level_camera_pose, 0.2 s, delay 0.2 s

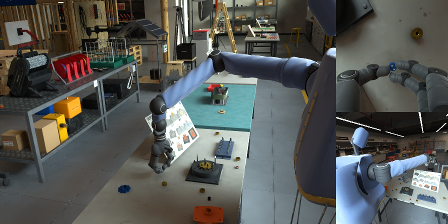R -72 838 1443, 0 100 0, -76 0 -64, 3, tips 0 -16 159, 15 16 161, -15 4 158. Base. Camera 871, -2 33 94, 100 5 0
R482709611500600500424500436003t500500500i500500500m500500500 B500500500

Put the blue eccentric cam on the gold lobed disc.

R482706611500600500424500435000t500505497i500491496
